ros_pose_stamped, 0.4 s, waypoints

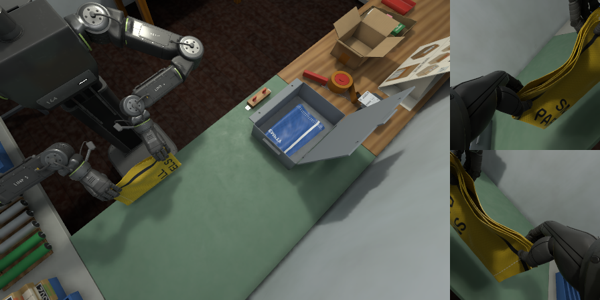R 471 -94 204, 20 4 -98, 96 18 21, 3, tips 14 35 102, 18 51 104, 3 51 104, -10 48 102, -23 50 92. L 473 90 203, 20 -4 -98, -96 18 -21, 3, tips 14 -36 102, 17 -50 104, 4 -51 104, -10 -53 102, -24 -49 92. Base. Camera 829 104 951, -26 23 -94, 67 75 -1
right_pose: {position: {x: 0.4713, y: -0.0943, z: 0.2038}, orientation: {x: 0.636, y: 0.765, z: 0.079, w: 0.067}}
right_gripper: {position: 0.0029}
right_thumb: {thumb_x: 0.0135, thumb_y: 0.0354, thumb_z: 0.1021}
right_index: {index_x: 0.0180, index_y: 0.0507, index_z: 0.1044}
right_middle: {middle_x: 0.0034, middle_y: 0.0510, middle_z: 0.1044}
right_ring: {ring_x: -0.0101, ring_y: 0.0479, ring_z: 0.1023}
right_little: {little_x: -0.0228, little_y: 0.0497, little_z: 0.0918}
left_pose: {position: {x: 0.4728, y: 0.0905, z: 0.2032}, orientation: {x: -0.636, y: 0.764, z: -0.080, w: 0.067}}
left_gripper: {position: 0.0026}
left_thumb: {thumb_x: 0.0139, thumb_y: -0.0356, thumb_z: 0.1022}
left_index: {index_x: 0.0173, index_y: -0.0501, index_z: 0.1045}
left_middle: {middle_x: 0.0038, middle_y: -0.0514, middle_z: 0.1041}
left_ring: {ring_x: -0.0101, ring_y: -0.0531, ring_z: 0.1019}
left_little: {little_x: -0.0236, little_y: -0.0488, little_z: 0.0918}
base: {forward: 0.0000, left: 0.0000, turn_left: 0.000}

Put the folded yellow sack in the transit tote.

right_pose: {position: {x: 0.4986, y: -0.0951, z: 0.3023}, orientation: {x: 0.642, y: 0.767, z: 0.001, w: 0.001}}
right_gripper: {position: 0.0005}
right_thumb: {thumb_x: 0.0134, thumb_y: 0.0386, thumb_z: 0.1009}
right_index: {index_x: 0.0177, index_y: 0.0492, index_z: 0.1042}
right_middle: {middle_x: 0.0035, middle_y: 0.0507, middle_z: 0.1046}
right_ring: {ring_x: -0.0101, ring_y: 0.0478, ring_z: 0.1023}
left_pose: {position: {x: 0.4994, y: 0.0921, z: 0.3028}, orientation: {x: -0.642, y: 0.766, z: -0.002, w: 0.002}}
left_gripper: {position: 0.0004}
left_thumb: {thumb_x: 0.0137, thumb_y: -0.0387, thumb_z: 0.1011}
left_index: {index_x: 0.0172, index_y: -0.0483, index_z: 0.1041}
left_middle: {middle_x: 0.0038, middle_y: -0.0508, middle_z: 0.1045}
left_ring: {ring_x: -0.0101, ring_y: -0.0539, ring_z: 0.1019}
base: {forward: 0.0001, left: 0.0001, turn_left: 0.000}
